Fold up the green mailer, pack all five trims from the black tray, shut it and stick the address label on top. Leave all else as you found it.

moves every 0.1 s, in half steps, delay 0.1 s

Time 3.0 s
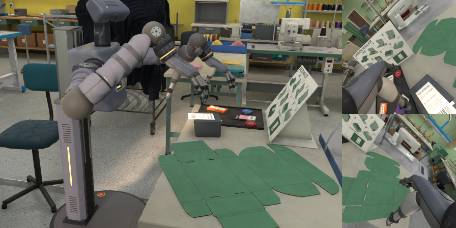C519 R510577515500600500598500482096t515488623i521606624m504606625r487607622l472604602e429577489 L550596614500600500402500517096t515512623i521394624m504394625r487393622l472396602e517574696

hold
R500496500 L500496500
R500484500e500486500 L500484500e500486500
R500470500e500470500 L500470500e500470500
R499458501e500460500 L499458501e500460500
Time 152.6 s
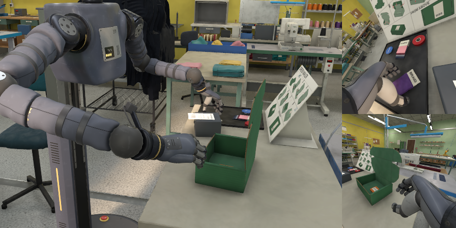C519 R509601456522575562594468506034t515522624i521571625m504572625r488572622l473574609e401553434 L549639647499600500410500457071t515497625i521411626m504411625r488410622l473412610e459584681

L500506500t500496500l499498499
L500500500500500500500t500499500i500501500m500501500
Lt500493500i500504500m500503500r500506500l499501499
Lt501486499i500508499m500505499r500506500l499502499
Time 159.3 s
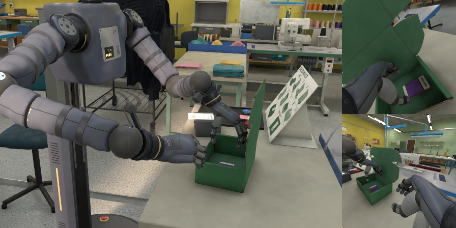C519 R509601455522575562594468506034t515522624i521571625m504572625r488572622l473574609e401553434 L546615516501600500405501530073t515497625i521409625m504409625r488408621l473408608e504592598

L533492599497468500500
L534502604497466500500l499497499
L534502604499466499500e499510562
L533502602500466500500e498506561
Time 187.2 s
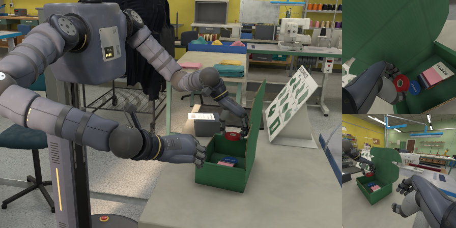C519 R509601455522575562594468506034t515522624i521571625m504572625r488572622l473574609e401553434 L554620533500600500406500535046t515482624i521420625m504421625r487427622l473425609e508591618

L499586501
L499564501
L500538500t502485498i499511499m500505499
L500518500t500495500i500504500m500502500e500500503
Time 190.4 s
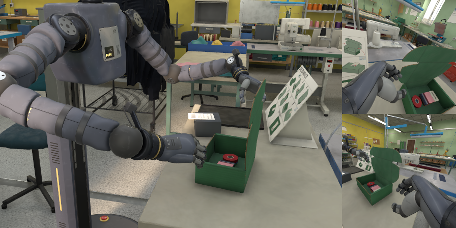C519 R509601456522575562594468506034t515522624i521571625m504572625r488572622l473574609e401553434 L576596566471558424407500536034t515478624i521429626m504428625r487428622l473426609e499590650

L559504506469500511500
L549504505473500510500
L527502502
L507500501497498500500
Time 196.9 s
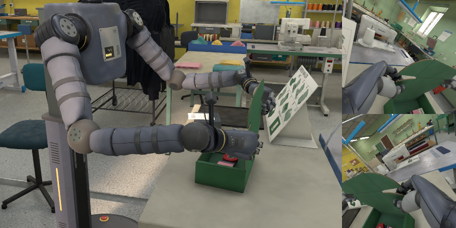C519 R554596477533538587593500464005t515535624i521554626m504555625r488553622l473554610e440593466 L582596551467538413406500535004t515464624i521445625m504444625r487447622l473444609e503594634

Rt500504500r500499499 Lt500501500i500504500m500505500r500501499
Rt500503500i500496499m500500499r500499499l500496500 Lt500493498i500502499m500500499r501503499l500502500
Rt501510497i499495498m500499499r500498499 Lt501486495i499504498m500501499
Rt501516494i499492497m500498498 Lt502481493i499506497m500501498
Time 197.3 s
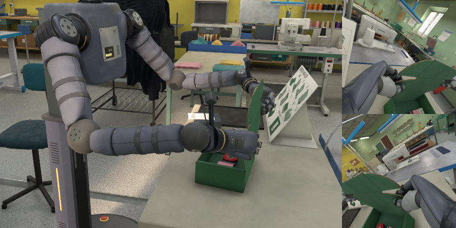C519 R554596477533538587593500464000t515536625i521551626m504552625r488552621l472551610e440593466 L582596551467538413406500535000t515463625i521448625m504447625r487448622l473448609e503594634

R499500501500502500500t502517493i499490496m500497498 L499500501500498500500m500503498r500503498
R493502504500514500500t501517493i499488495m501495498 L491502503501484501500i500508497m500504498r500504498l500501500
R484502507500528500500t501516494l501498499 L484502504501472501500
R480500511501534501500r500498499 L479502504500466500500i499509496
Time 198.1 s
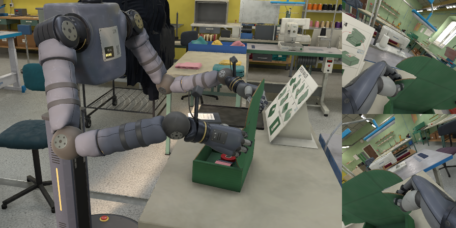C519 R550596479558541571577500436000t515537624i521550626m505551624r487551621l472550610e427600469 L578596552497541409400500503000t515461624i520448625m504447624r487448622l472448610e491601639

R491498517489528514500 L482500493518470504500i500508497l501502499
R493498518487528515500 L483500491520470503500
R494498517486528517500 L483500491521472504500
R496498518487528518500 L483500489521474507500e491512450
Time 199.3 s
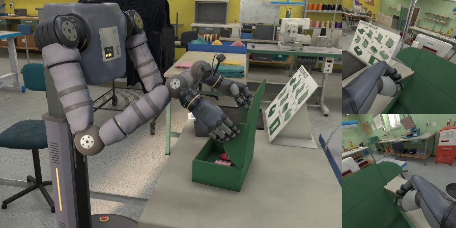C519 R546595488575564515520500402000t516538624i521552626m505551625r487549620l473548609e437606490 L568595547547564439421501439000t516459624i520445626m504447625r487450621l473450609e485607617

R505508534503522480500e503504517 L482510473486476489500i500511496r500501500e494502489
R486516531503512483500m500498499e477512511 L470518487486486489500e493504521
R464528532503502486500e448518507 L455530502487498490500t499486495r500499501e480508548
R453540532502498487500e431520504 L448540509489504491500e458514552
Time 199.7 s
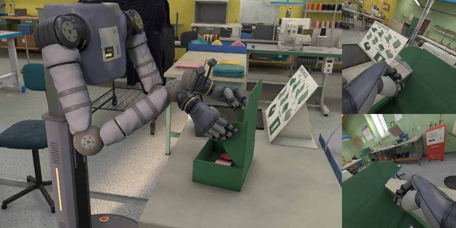C519 R544597492585553504505499400000t517539624i521554627m505551625r487549620l473548609e435608493 L564597545562553442431501427000t517459624i521444626m504447625r487451621l473450609e483608617

R453548529502496487500 L448548509490504493500e447516546
R459558526503496492500 L453556507492504494500e447514541
R464564524503496494500t500514495m500495498 L459562504494504497500t499487495i499513495m501505498r500502499e452510536
R473568521 L466566502497504500500e460506531
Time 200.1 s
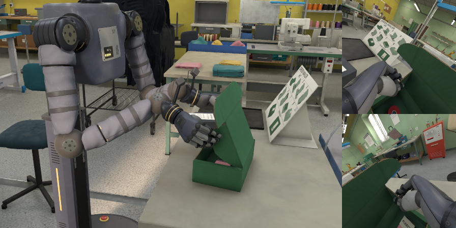C519 R533605497590544503504499400000t516539624i521555627m504552625r487549620l473548609e420612494 L553605549565544438431501427000t516459624i521443626m503446625r487450622l473450609e473611628

R481562518 L473560501e469502522
R490540513 L484538498e484500513
hold
R504510507 Li499515495m500506497r500500501
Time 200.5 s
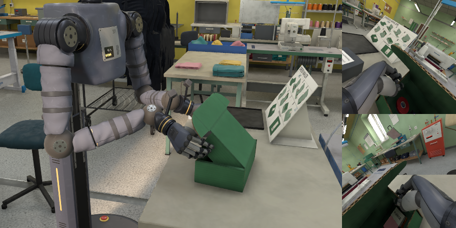C519 R529614499590543504504499400000t516538624i521555627m504552626r487549620l473548609e412612495 L548614551566543438431501428000t515459624i521442626m504446626r487451621l473450609e466612633

L499506493
Rt500511496i499489496m500496498
Rt500504499i500496499m500499499
Rt500499500i500501500m500501500r500501500l500501500
Rt500498500i500502500m500503500r500503500l500502500 Lt500488496i499515494r501501499
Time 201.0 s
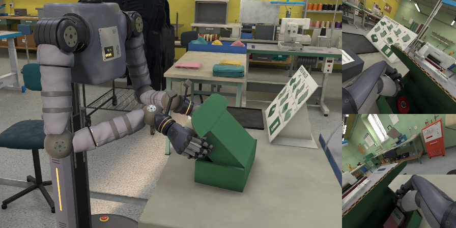C519 R529614499590543504504499400001t516537624i522555627m504552625r487549620l473548609e411612495 L548614551565543438431500428000t515460624i521442627m504446625r487451622l473450609e466612633

Rt500497499i499504500m500504500r500504500l500504500
Rt500496500i499505500m500505500r500505500l499505500
Rt499495500i500509499m500506500r500508501l499510500 Lt500487495m501504498r500502499
Ri500507498r500507501l500508500
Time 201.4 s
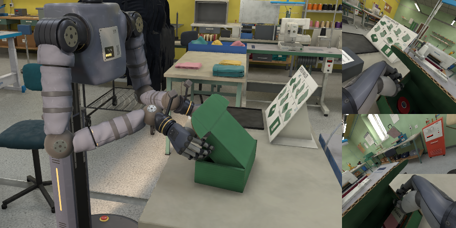C519 R529615499590543505505500400009t516533624i521558628m504557625r487554620l473552609e412612495 L548615551565543438431500428000t515460624i522443626m504447625r488451622l473450609e466612633

Rt499500500i500504495l500507500 L497502494i498516493
R501502499t500502500i500502496l500505500
R499500501499498501500t500499500i500504497m500504500r500505500l500508500
R477496508497494506500m500505500
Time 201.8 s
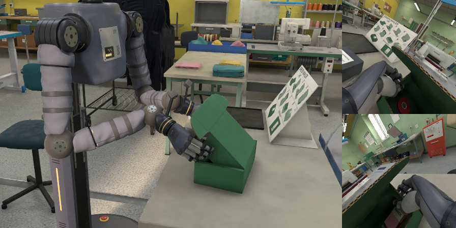C519 R529615499590544505506500400016t515532624i521566624m504561625r487560621l472561609e412612494 L548614550565543438431500428000t515461624i523445626m504447625r487451622l473450609e466612633

R456494509496490513500t500493500i500503501m500508499r500508500l500508500
R456492495493484521500t500486500i500510502m500515499r500514500l500513500
R469490477490480527500t500479500i500519501m500521498r500521500l499520501
R482492462488480528500i500516501m500516500l500516500e496476428
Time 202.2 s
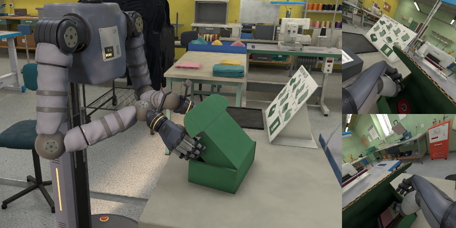C519 R521614500583555511516497401037t515522624i521574625m504574625r487572621l472574609e406611490 L548615550564544437430500428000t515461624i522447625m504448624r487451622l473450609e466612633

R489494455488480528500i500508500e505470422
R492492452488478528500i500500501m500501501l501502499 Lt501485495i498513495m500502499
R493492453488478528500
R493488453488478528500l500501500
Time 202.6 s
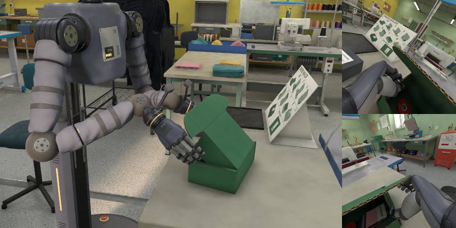C519 R517613490567572518533493406062t515509624i521586625m504586625r487586621l472587609e407605475 L548615550564544437430500429000t515461624i523447625m504448624r487451622l473450609e466612633

R498482455488478528500
R505468453488480528500
R510452453488480528500e544448440
R512440455488478528500
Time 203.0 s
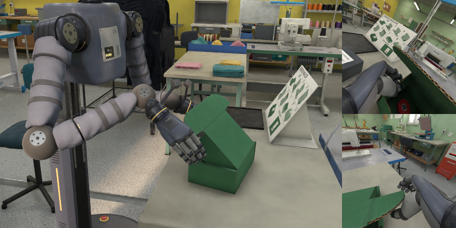C519 R517608480547586520549494413062t515508624i521585626m504586625r487586621l472588609e411596461 L548615550564544437430500429000t515461624i523447625m504448624r487451622l473450609e466612633

R515436455490478527500
R524436456490474521500
R534440455489470514500
R544450459489468503500
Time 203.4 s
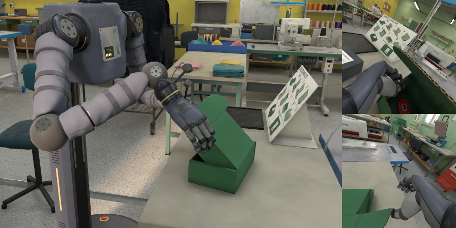C519 R520594470527594519565497424062t515508624i521585626m504586625r487586621l472588609e422584450 L548615550564544437430500429000t515461624i523447625m504448624r487451622l473450609e466611633

R550462465492468491500
R553470471493468484500
R553472471495468483500
R553474471495468483500
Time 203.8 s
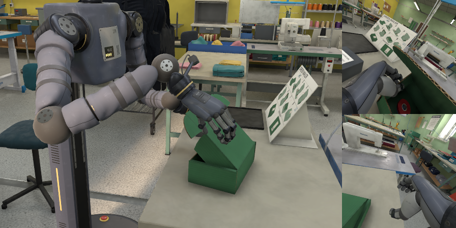C519 R531586463527594520581488443062t515508624i521585626m504586625r487586621l472588609e427577446 L548615550564544437430500429000t515461624i523447625m504448624r487451622l473450609e466611633

R551474472493468482500
R545478478493468482500
R537482483495468483500
R523486492495468483500
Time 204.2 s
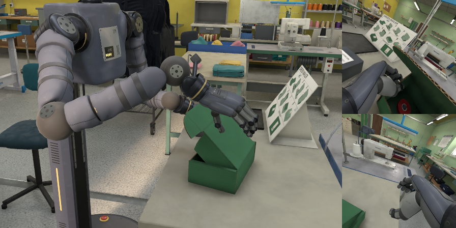C519 R542580457534591523591475466062t515508624i521585626m504586625r487586621l472588609e429574445 L548615550564544437430500429000t515461624i523447625m504448624r487451622l473450609e466611633

R511490497495468483500 Lt502485495i497514494
R501496504495468483500
R496498510493468484500
R493498513493466484500
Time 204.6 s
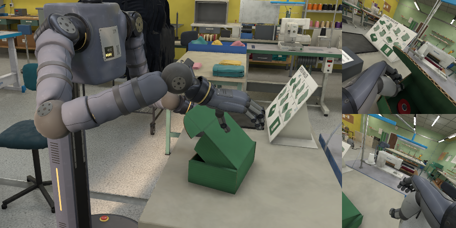C519 R544578458538588528592463490062t515508624i521585626m504586625r487586621l472588609e429572444 L548615550564544437430500429000t515461624i521447625m504448624r487451622l473450609e466611633

R491498514495466483500
R491500514495468483500
R490500513493468484500
R491498514493466484500
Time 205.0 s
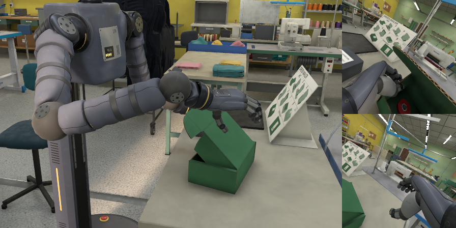C519 R542577461542584534585451518062t515508624i521585626m504586625r487586621l472588609e427574444 L548615550564544437430500429000t516461624i521447625m504448624r487451622l473450609e466611633

R491498514494466486500
R491500514494466486500 Li499513494m500501500
R491498514495468483500
R491498514493468484500
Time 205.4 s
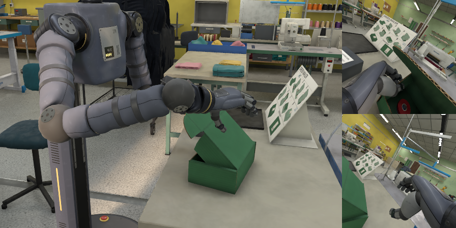C519 R540577464542581540573443539062t515508624i521585626m504586625r487586621l472588609e430576446 L548615550564544437430500429000t516461624i521447625m504447625r487451622l473450609e466611633

R491498514493466484500
R493498513493466484500
R491500514494468486500
R490498513494468486500
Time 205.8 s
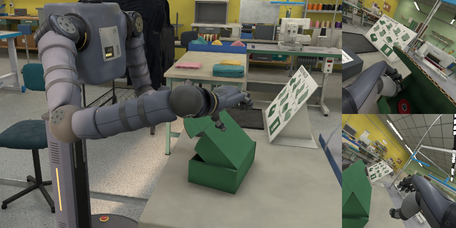C519 R538576468541579546553438558062t515508624i521585626m504586625r487586621l472588609e435577449 L548615550564544437430500429000t516461624i522447625m504447625r487451622l473450609e466611633

R491498514493466484500
R493498515493466484500
R494500523494468486500
R497500542494474489500
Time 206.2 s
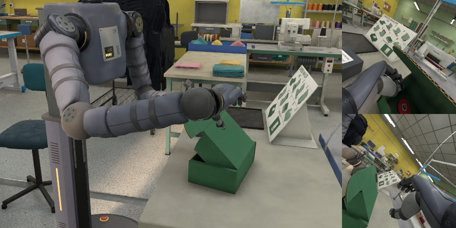C519 R536575471538576553529436571062t515508624i521585626m504586625r487586621l472588609e442576451 L548615550564544437430500429000t516461624i522447625m504447625r487451622l473450609e466611633

R498504564496482493500
R482518573499490496500e483528511
R463532570e455538505
R446538550
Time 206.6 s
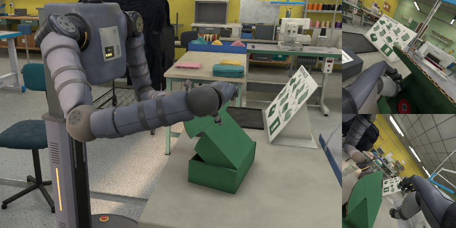C519 R533578485535576555517437576062t515508624i521585626m504586625r487586621l472588609e444579454 L548615550564544437430500429000t516462625i522447625m504448625r487451622l473450609e466611633

R443538531
R465524512
R489508503
hold
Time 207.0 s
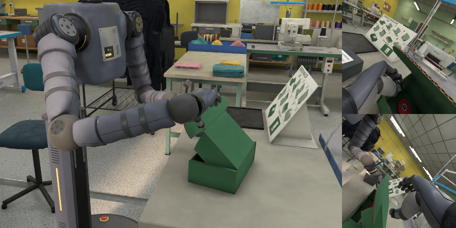C519 R524584491536575555517437576062t515508624i521585626m504586625r487586621l472588609e432585454 L548615550564544437430500429000t516461624i522447625m504447625r487451622l473450609e466611633

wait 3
Lt500492498i499507498m500501500r500501500
Lt500501500i500501500m500501500r500501500
Lt500501500i500499500m500498500r500498500l500498500
Lt500503500i500497500m500497500r500496500l500497500
Lt500503500i500495500m500495500r500497499l500495500
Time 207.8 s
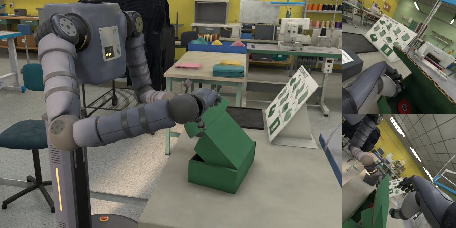C519 R524584491535575555517437575062t515508624i521585626m504586625r487586621l472588609e432585454 L548615550564544437430500429002t516463625i522446626m504447625r487451622l473450609e466611633

Lt500504500i500495500m500494500r500493500l500492500
Li499495499r500493499l500492500
Lt500501499i499498499r500492500l500493501
Li499499500
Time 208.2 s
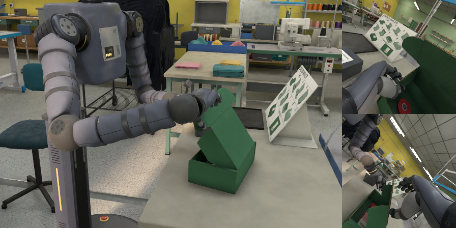C519 R524584491535575555517437575062t515508624i521585626m504586625r487586621l472588609e432585454 L548615550564544437430500429011t516467625i522441625m504441625r487444621l473442609e466611633

Ll500498500
L489498508504502501500t499504500i500496500m500495500r500495500l500495500
L469494519510508504500
L464492529515514507500t499508500i500492500m500491500r500491500l500491500
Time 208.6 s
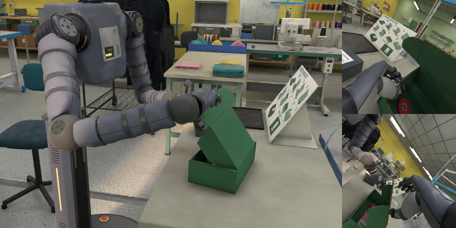C519 R524584491535575555517437575062t515508624i521585626m504586625r487586621l472588609e432585454 L547615550563545437429501429013t516467624i521439625m504439625r487439621l473437609e466611634

L483490537520518509500t500515500i500485500m500486500r501489500l500487500
L504492538523522512500t500521500i500480500m500481500r500483501l499482500e536476557
R501502501 L518494536525522512500i500484500m500485500l500486500e550470557
L524494536525522512500m500490500r500488500
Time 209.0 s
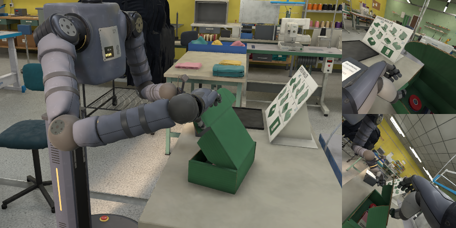C519 R524584491536575555517437575062t515508624i521585626m504586625r487586621l472588609e432586454 L543614558552558437421505440043t515482624i521424625m504424625r488426622l473422610e468608645

R500500500 L527492536525524512500m500496500l501497500
L525490534525524512500l500497500
L525490534527522513500
L528482531527522513500
